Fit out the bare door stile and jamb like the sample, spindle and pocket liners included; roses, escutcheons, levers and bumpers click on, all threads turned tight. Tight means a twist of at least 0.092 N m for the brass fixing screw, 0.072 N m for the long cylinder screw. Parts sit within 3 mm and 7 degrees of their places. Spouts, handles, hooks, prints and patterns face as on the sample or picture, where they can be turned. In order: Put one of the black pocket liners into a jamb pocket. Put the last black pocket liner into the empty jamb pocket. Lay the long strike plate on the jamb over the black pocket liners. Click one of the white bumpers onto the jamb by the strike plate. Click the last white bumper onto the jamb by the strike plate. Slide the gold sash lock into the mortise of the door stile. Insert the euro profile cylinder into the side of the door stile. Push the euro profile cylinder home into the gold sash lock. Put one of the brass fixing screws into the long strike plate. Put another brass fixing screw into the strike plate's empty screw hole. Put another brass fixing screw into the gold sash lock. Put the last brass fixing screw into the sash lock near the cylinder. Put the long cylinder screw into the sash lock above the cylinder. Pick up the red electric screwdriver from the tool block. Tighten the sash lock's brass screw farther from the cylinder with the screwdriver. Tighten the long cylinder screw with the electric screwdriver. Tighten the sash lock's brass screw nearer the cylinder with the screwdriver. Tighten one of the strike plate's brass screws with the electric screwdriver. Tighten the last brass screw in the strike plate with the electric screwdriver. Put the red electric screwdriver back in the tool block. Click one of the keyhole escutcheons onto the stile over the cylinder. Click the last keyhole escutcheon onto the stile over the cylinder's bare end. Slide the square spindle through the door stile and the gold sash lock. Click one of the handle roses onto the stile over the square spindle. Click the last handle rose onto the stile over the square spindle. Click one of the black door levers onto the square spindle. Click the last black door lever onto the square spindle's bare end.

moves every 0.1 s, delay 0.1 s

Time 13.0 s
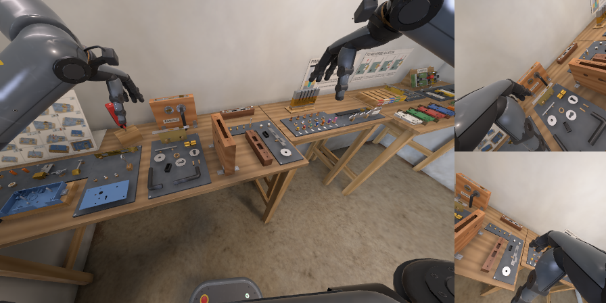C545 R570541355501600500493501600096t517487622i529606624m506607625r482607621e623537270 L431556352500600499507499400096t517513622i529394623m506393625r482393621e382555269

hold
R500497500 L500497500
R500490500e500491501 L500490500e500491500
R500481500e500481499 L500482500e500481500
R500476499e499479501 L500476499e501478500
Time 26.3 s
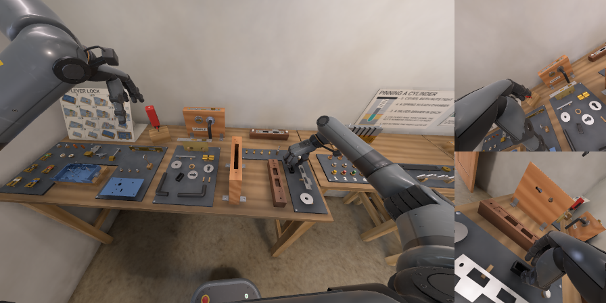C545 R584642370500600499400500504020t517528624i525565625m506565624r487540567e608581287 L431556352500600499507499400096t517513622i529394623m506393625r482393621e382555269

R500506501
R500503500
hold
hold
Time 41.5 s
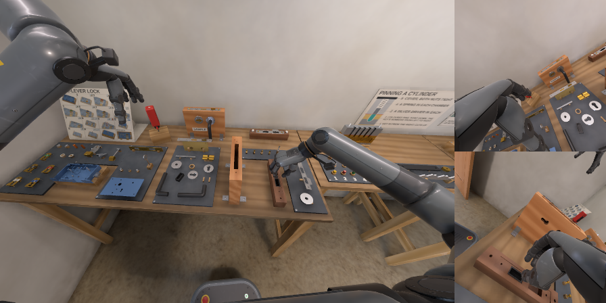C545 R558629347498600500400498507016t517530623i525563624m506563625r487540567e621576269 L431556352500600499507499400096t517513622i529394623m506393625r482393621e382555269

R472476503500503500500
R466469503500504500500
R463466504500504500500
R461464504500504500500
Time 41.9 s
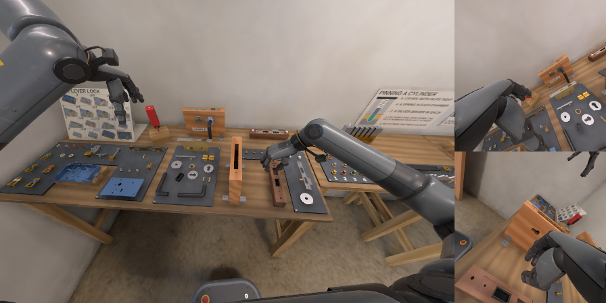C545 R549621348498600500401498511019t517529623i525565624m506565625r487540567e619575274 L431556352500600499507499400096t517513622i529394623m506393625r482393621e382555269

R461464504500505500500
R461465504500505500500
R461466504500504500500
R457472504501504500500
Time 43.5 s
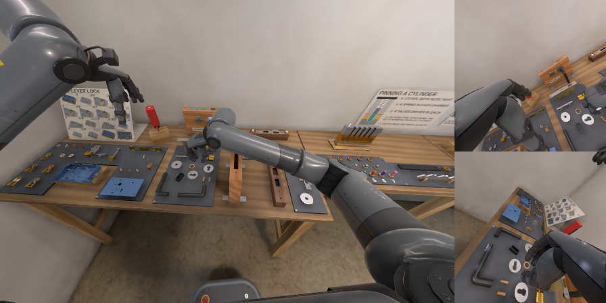C545 R474615356500600500406500534020t517529623i525565624m506565625r487540567e573583308 L431556352500600499507499400096t517513622i529394623m506393625r482393621e382555269

R457529504501503500500
R461526504501503501500
R468523503500503501500
R478517502e478500499
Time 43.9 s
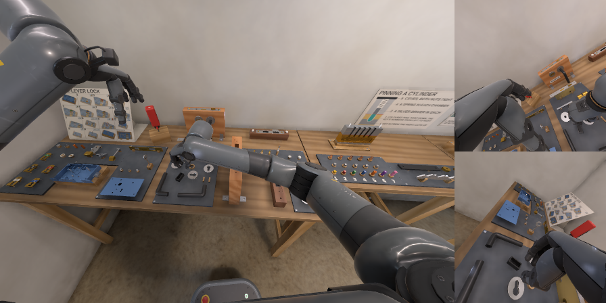C545 R454629358500600500408500539020t517529623i525565625m506565625r487540567e555586309 L431556352500600499507499400096t517513622i529394623m506393625r482393621e382555269

R487511502501501500500
R494506502
hold
R499501500
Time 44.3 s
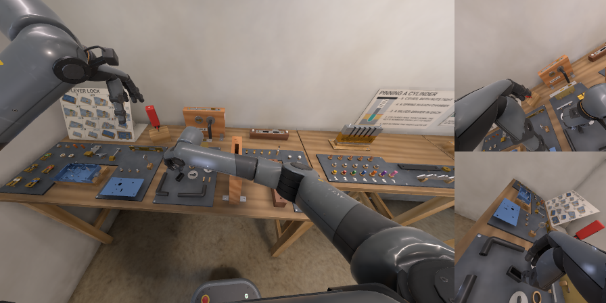C545 R446634358500600500409500541020t517529623i525565625m506565625r487540567e548585308 L431556352500600499507499400096t517513622i529394623m506393625r482393621e382555269

hold
hold
hold
hold
R501506500
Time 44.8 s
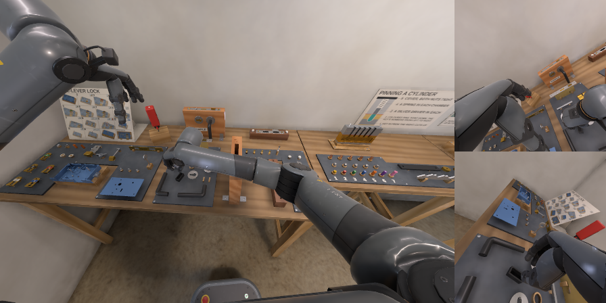C545 R446634358500600501409500541020t517529623i525565624m506565625r487540567e548586308 L431556352500600499507499400096t517513622i529394623m506393625r482393621e382555269

R501514500
R501520500
R500521500
R501518500
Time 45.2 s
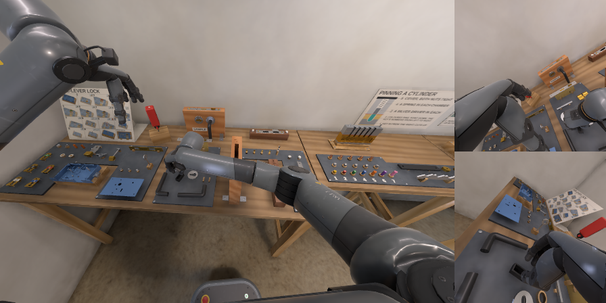C545 R446640359500600500409500541020t517529623i525565624m506565625r487540567e547587307 L431556352500600499507499400096t517513622i529394623m506393625r482393621e382555269

R501512499
R500507499
R500503500
R500501500
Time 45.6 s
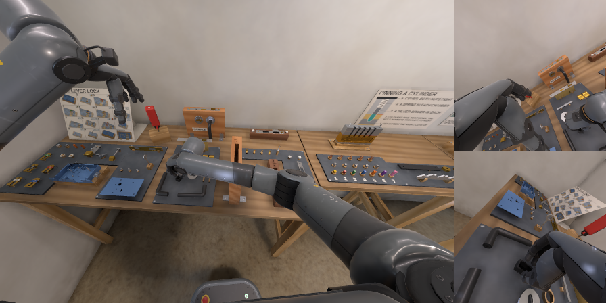C545 R446645358500600501409500541020t517529623i525565624m506565625r487540567e546589306 L431556352500600499507499400096t517513622i529394623m506393625r482393621e382555269

R500500500499500500500
Rt500502500i500498500m500497500
Rt500504500i500496500m500495500
Rt500504500i500495500m500495500
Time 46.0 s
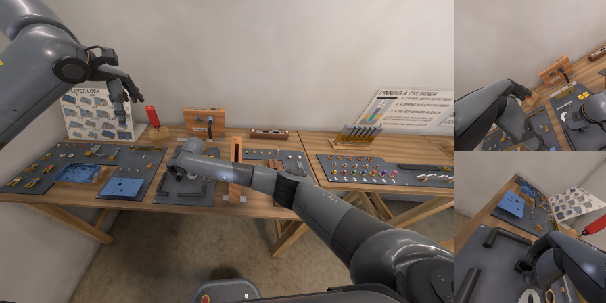C545 R446645358500600500409500541018t517530623i525564625m506564625r487540567e546589306 L431556352500600499507499400096t517513622i529394623m506393625r482393621e382555269

Rt500504500i500495500m500495500
Rt500503500i500495500m500495500
Rt500503500i500495500m500495500
Rt500503500i500495500m500495500
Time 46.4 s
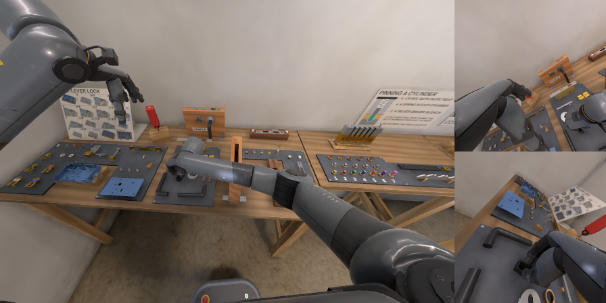C545 R446645358500600500409500541007t517534623i524558625m506557625r487540567e546589306 L431556352500600499507499400096t517513622i529394623m506393625r482393621e382555269

Rt500504500i500495500m500495500
Rt500501500i500499500m500498499
Rt500505498i500499499m500497498r500500499
Rt501509497i500498498m500496497r500500497
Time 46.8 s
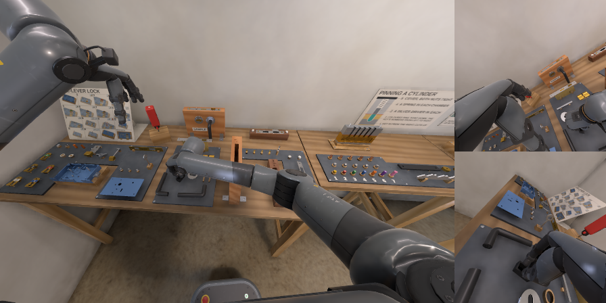C545 R446645359500600500409500541003t517534624i524554625m506555625r487540567e546589306 L431556352500600499507499400096t517513622i529394623m506393625r482393621e382555269

Rt501510496i500497498m500495497
Rt501510497r500500497
Rr500500497
Rr500500497
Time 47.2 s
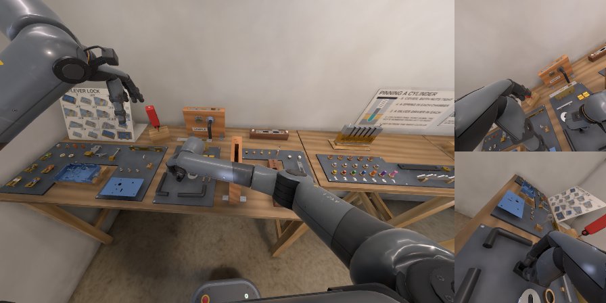C545 R446645359500600500409500541003t516535623i524554624m506556625r487540564e546589306 L431556352500600499507499400096t517513622i529394623m506393625r482393621e382555269

Rr500500497
hold
Rr500500497
hold
hold
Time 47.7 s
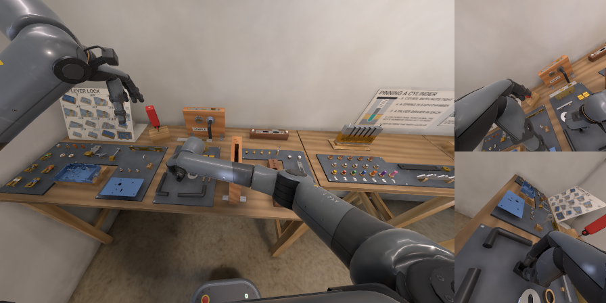C545 R446645359500600500409500541003t516535623i524553624m506556625r487540560e546589306 L431556352500600499507499400096t517513622i529394623m506393625r482393621e382555269

R500495500r500501498
R500490500
R500486500
R501484500r500502499
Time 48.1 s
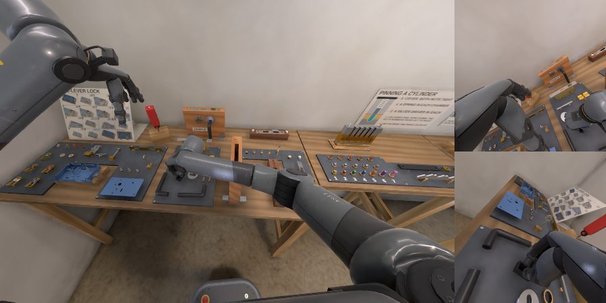C545 R446644359500600500409500541003t516535623i524553624m506556625r487541557e546589306 L431556352500600499507499400096t517513622i529394623m506393625r482393621e382555269

R505478500
R510471500500499500500
R521466501500498500500
R533464501500497500500
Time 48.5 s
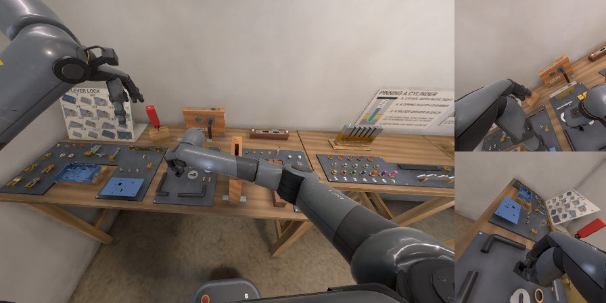C545 R449634359500600500409500540003t516535623i524553624m506556625r486543556e550586308 L431556352500600499507499400096t517513622i529394623m506393625r482393621e382555269

R539463501500497500500
R540462501499496500500e536485505
R539462501499496499500
R538462502500496499500
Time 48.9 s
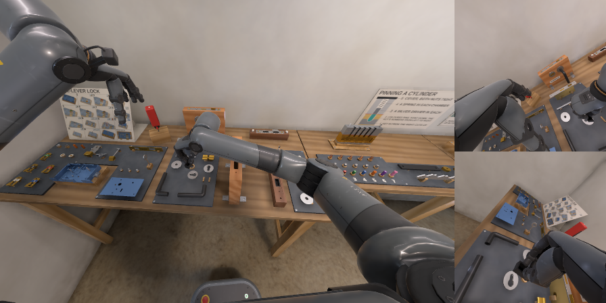C545 R461620359500600500407500537003t516535623i524553624m506556625r486543556e564582310 L431556352500600499507499400096t517513622i529394623m506393625r482393621e382555269

R538462501499497499500
R539462501499497500500
R540462502499496500500
R540463502499496500500
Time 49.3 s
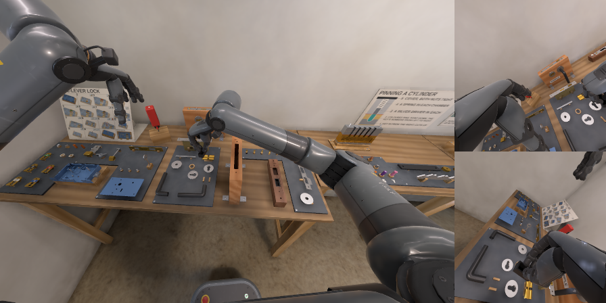C545 R480601359500600501405500532003t516535623i524553624m506556625r486543556e578576310 L431556352500600499507499400096t517513622i529394623m506393625r482393621e382555269

R541464502499496500500
R543469502499496499500
R548482502500496499500
R551497502500496500500
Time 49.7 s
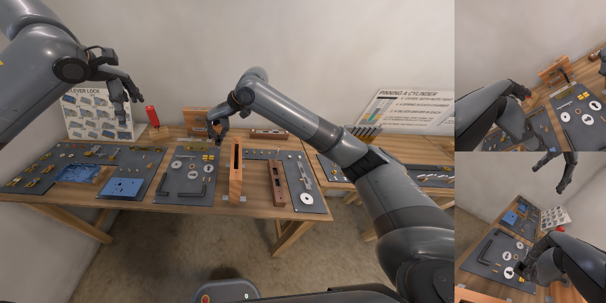C545 R497587360500600500403500526003t516535623i524553624m506556625r486543556e588570307 L431556352500600499507499400096t517513622i529394623m506393625r482393621e382555269

R550514502499496500500
R547526502499496500500
R543533502499496500500
R541534502500496500500
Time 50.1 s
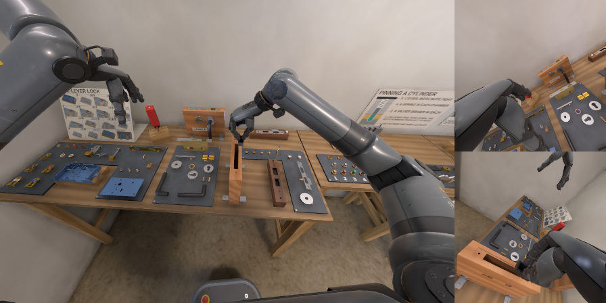C545 R518591361500600500402500520003t516535623i524553624m506556625r486543556e600571299 L431556352500600499507499400096t517513622i529394623m506393625r482393621e381555269

R541535502500496499500
R542535501500496499500
R542535501500496500500e515503481
R541535502500497500500
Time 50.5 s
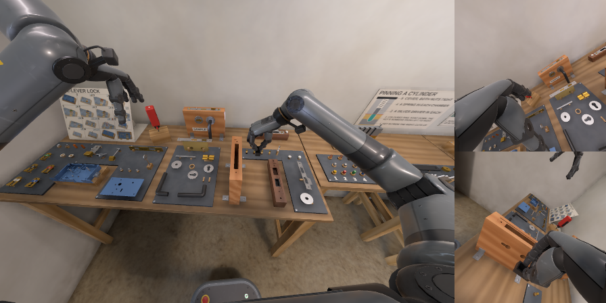C545 R536606361500600500401500514003t516535623i524553624m506556625r486543556e608576289 L431556352500600499507499400096t517513622i529394623m506393625r482393621e382555269

R541535502500497499500
R539535501499497499500
R533534501499497500500
R525531501500497500500
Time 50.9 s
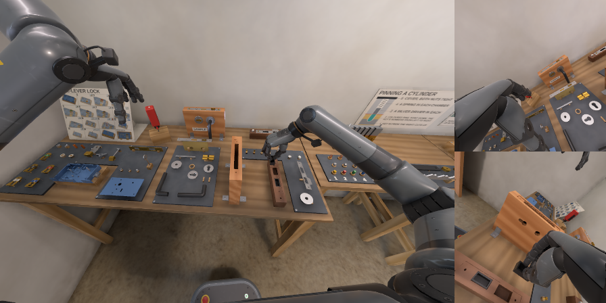C545 R553621362500600500400500509003t516535623i524553624m506556625r486543556e613577282 L431556352500600499507499400096t517513622i529394623m506393625r482393621e382555269

R514524500
R504516500
R500509500
R500504500
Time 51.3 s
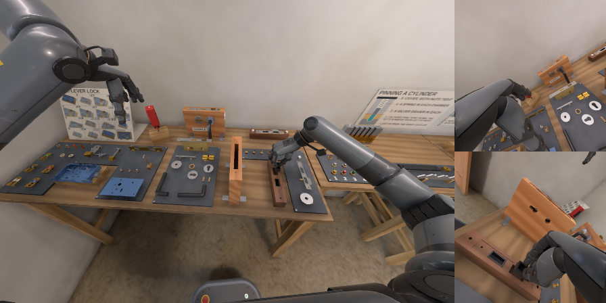C545 R560631362500600500400500506003t516535623i524553624m506556625r486543556e612580281 L431556352500600499507499400096t517513622i529394623m506393625r482393621e381555269

R500501500
hold
R500500500
hold
hold
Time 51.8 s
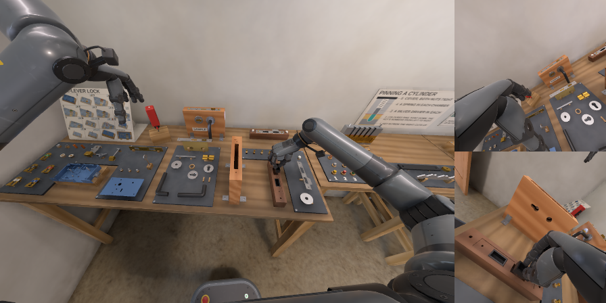C545 R560633362500600500400500506003t516535623i524553624m506556625r486543556e612581281 L431556352500600499507499400096t517513622i529394623m506393625r482393621e382555269

R499500500499500498500
R498501501497500496500
R497502501495500495500
R496504501494500493500
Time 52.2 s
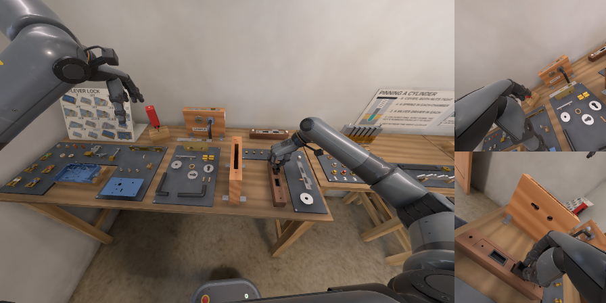C545 R560633362504600497400504506003t516535623i524553624m506556625r486543556e611581282 L431556352500600499507499400096t517513622i529394623m506393625r482393621e382555269

R496504502494500492500
R496503502494499493500
R497502501496499494500
R498501500497500496500
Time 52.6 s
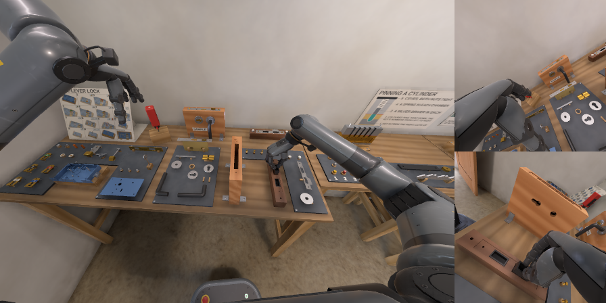C545 R559634362514598488401515505003t516535623i524553624m506556625r486543556e608580288 L431556352500600499507499400096t517513622i529394623m506393625r482393621e382555269

R500501500
hold
hold
hold
R499501500
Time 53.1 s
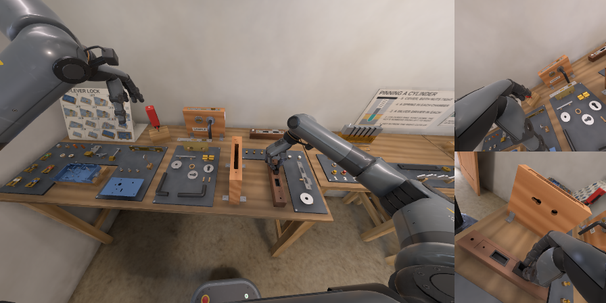C545 R558635363516598486402517505003t516535623i524553624m506556625r486543556e606580289 L431556352500600499507499400096t517513622i529394623m506393625r482393621e382555269

R499503500
R499504501
R499503502500500501500
R500501502501500504500
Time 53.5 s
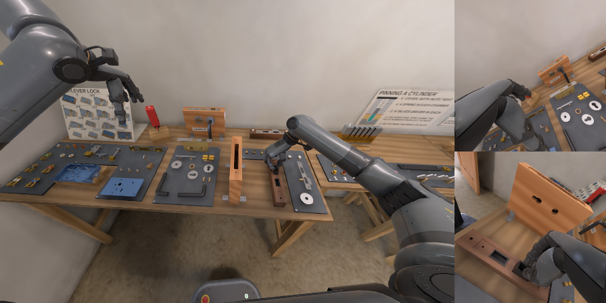C545 R558636363516598486402517505003t516535623i524553624m506556625r486543556e606580290 L431556352500600499507499400096t517513622i529394623m506393625r482393621e382555269

R503500500502501509500
R505500499504502512500
R505502497506501511500
R504503497508501508500
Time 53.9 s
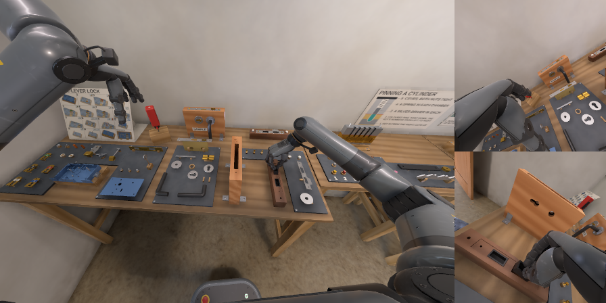C545 R559636363503600491400504507000t517538623i524551623m506555625r486543556e607582287 L431556352500600499507499400096t517513622i529394623m506393625r482393621e382555269

R502503496508500503500i500499500m500497499
R500503496507500500500i500498500
R499504498t500500502i500500502m500500502r500497511
Ri500499501
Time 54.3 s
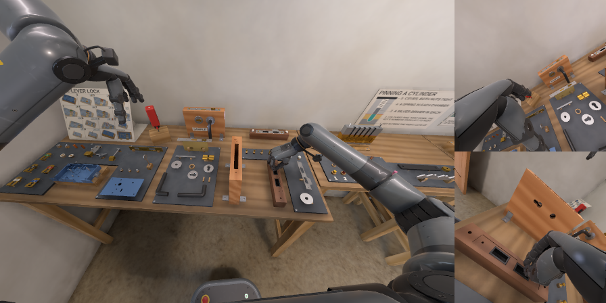C545 R559638362499600501400499507000t517541622i524552624m506551623r486543556e611583280 L431556352500600499507499400096t517513622i529394623m506393625r482393621e382555269

Rt500501501
Rt500501500
Rt500499500i500501500m500501500
Rt500495500i500505500m500506500
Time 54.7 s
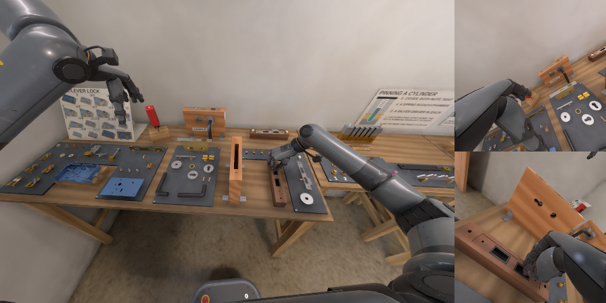C545 R559638362499600501400499507000t516540624i524552625m506551625r487540567e611584280 L431556352500600499507499400096t517513622i529394623m506393625r482393621e382555269

Rt500492500i501510501m500511500
Rt500492500i501510500m500510500
hold
Rm500503500
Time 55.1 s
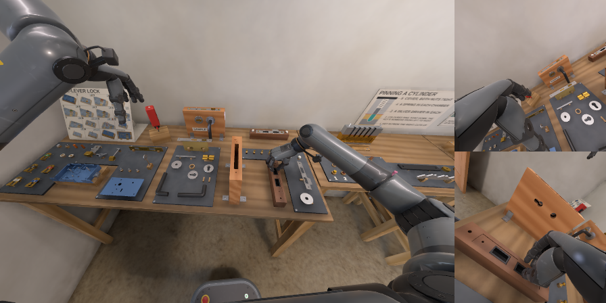C545 R559638362499600501400499507013t516532624i525562625m506561625r487540567e611584280 L431556352500600499507499400096t517513622i529394623m506393625r482393621e382555269

Ri500501500
hold
R500495500
R500487500
R500483500
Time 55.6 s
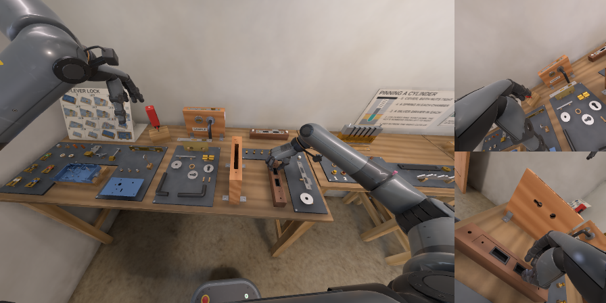C545 R559637362499600501400499507016t516531624i525563625m506563625r487540567e611583280 L431556352500600499507499400096t517513622i529394623m506393625r482393621e382555269

R500485499
R500490499
R500494500
hold
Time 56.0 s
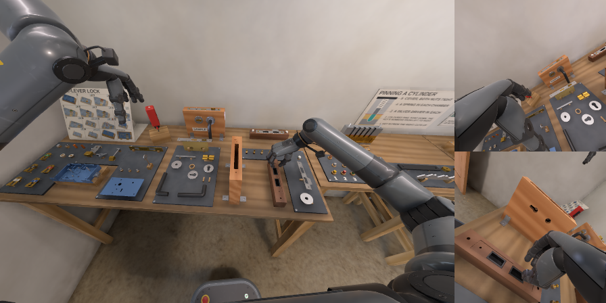C545 R559632362499600501400499507016t516531624i525563625m506563625r487540567e613581280 L431556352500600499507499400096t517513622i529394623m506393625r482393621e382555269

R500499500
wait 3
Rt500497500i500503501m500499499
Rt500487502i501515503m500489491
Rt500472502i503530502m500480473
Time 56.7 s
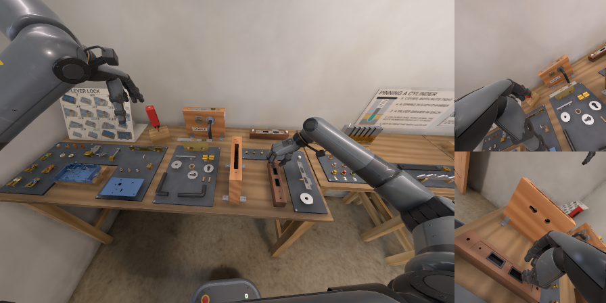C545 R559631362499600501400499507017t516530624i525564625m506563624r487540567e613581280 L431556352500600499507499400096t517513622i529394623m506393625r482393621e382555269

Rt500463498i503536498m500482459
Rt501468496i503527496m500492463
Rm500499480
Rm500500493
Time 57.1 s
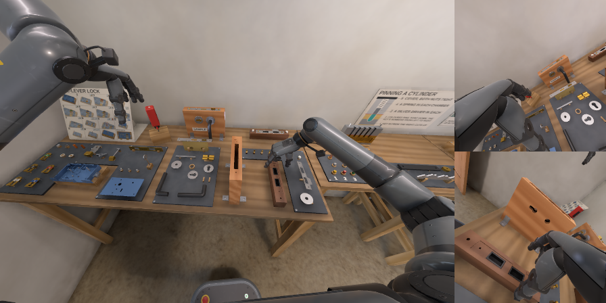C545 R559631362499600501400499507059t516496624i528600625m506542584r487540567e613581280 L431556352500600499507499400096t517513622i529394623m506393625r482393621e382555269

Rm500501496
Rt500501500i500499500
R501500500500502500500t500506502i500494501m500501498
R502500500500505500500t500511502i499489501
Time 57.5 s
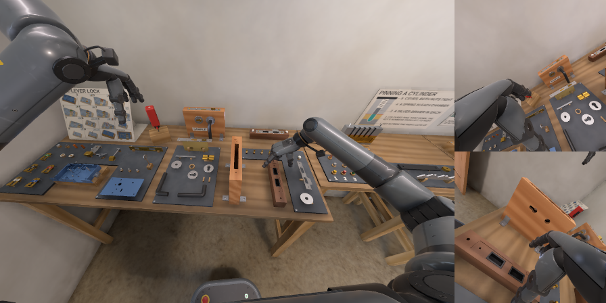C545 R559631362499600501400499507070t517487622i529605624m506544576r487540567e613581280 L431556352500600499507499400096t517513622i529394623m506393625r482393621e382555269

R504499500500509500500t500514501i499486499
R505499499500512500500t500513497i499488495
R506500499500515500500t500510493i499488489
R507500499500518500500t500510487i499488486
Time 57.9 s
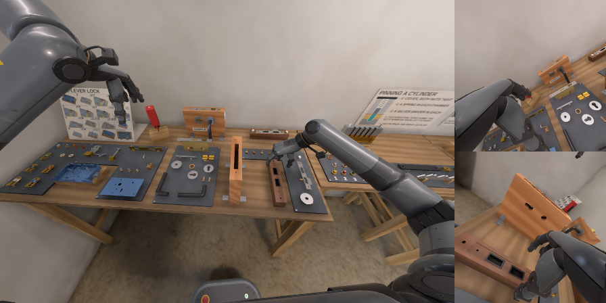C545 R561631362499600501402499519048t517502624i527589623m506544575r487540567e615581277 L431556352500600499507499400096t517513622i529394623m506393625r482393621e382555269

R507500500500519500500t500511486i499489489
R507500500500519500500t500511490i499491494
R507500500500518500500t500505495i500497498
R508500499500518500500t500503499i500498500
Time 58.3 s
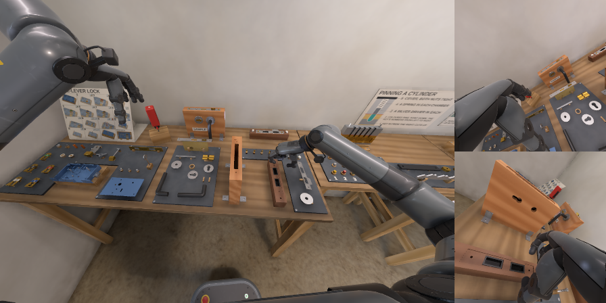C545 R564631362500600501411500545027t517516609i526574609m506544575r487540567e618580271 L431556352500600499507499400096t517513622i529394623m506393625r482393621e382555269

R507500499500519501500i500499500
R507500499500519500500t500503499i500497499m500500498r500500498
R507500500500518500500t500502500i500499500m500499500r500501500e505496490
R507500500500518500500i500498500m500500499e505495491
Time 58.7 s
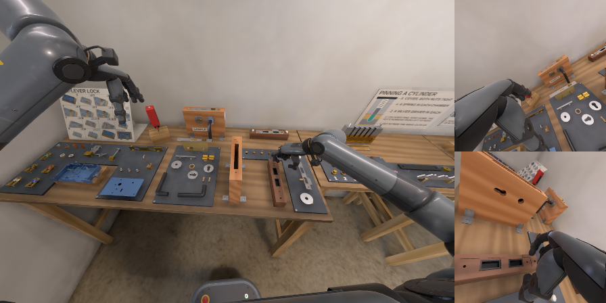C545 R567631362500600501427499568022t518519608i526572609m506544575r487540567e621578265 L431556352500600499507499400096t517513622i529394623m506393625r482393621e382555269

R507500500500519500500i500501501m500500501r500500501e503500491
R507500499500519500500
R507500499500519500500
R507500500500519500500
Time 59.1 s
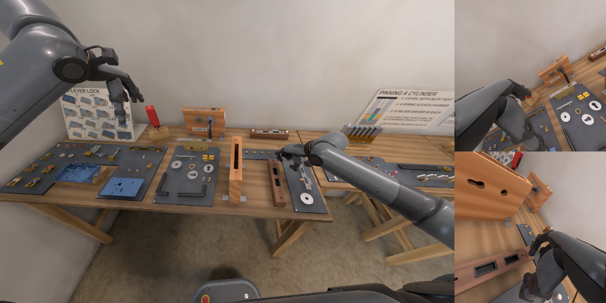C545 R569631362500600501445499583021t518520608i526571609m506544575r487541567e623578261 L431556352500600499507499400096t517513622i529394623m506393625r482393621e382555269

R507500500499519500500
R507500500499519500500
R507501499500519500500
R507500499500518500500
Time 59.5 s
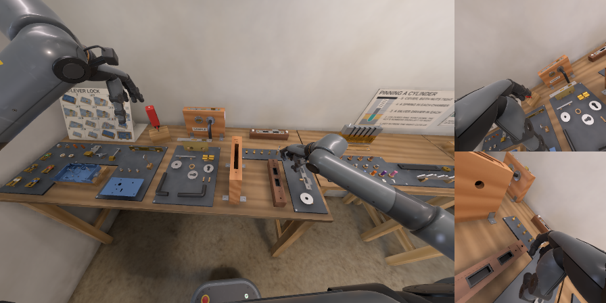C545 R572631362500600500470500596021t518520608i526572609m506544575r487540567e622581259 L431556352500600499507499400096t517513622i529394623m506393625r482393621e382555269

R507500500500518500500
R507500500500519500500
R507501500499519500500
R507501500499518500500
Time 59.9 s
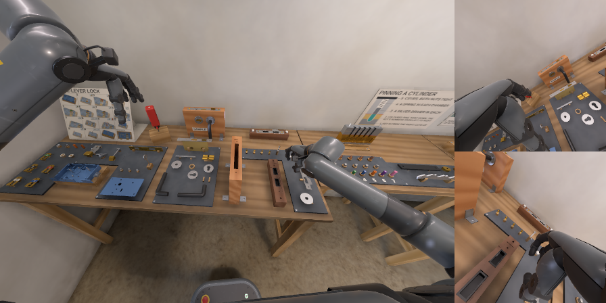C545 R576631361500600500498500600021t518520608i526572609m506544575r487540567e620586258 L431556352500600499507499400096t517513622i529394623m506393625r482393621e382555269

R507502500499518500500
R507502499499519500500
R507503500499519501500
R507503500498518501500
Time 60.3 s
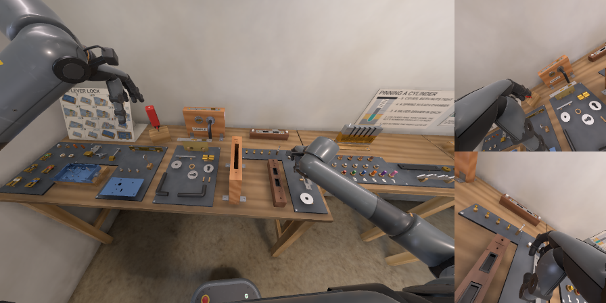C545 R579631361499600499529501596021t518520608i526572609m506544575r487540567e617591259 L431556352500600499507499400096t517513622i529394623m506393625r482393621e382555269

R507504500498518501500e493506508
R507504500498518501500e493505508
R508504500498518501500e492507508
R508504500498518501500e491508509
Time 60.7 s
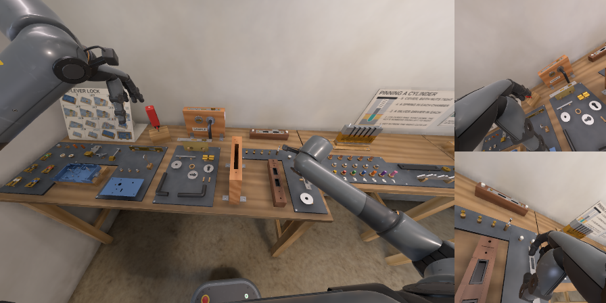C545 R582633361497600497554504584021t518520608i526572609m506544575r487540567e614594262 L431556352500600499507499400096t517513622i529394623m506393625r482393621e382555269

R507503500498519501500e491507509
R507503500498519501500
R507504500498518501500
R507504499498518501500
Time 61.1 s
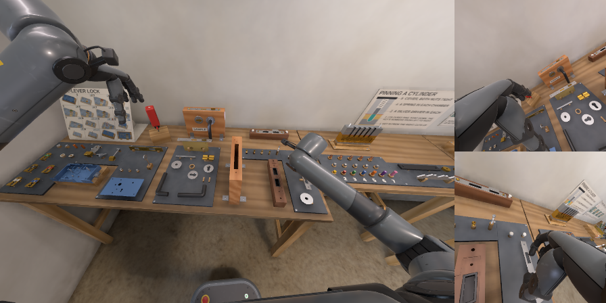C545 R585635361494600496575507566021t518520608i526572609m506544575r487540567e610597266 L431556352500600499507499400096t517513622i529394623m506393625r482393621e382555269

R508503499498518501500
R508503500498518501500
R507504500498519502500
R507504500498519501500
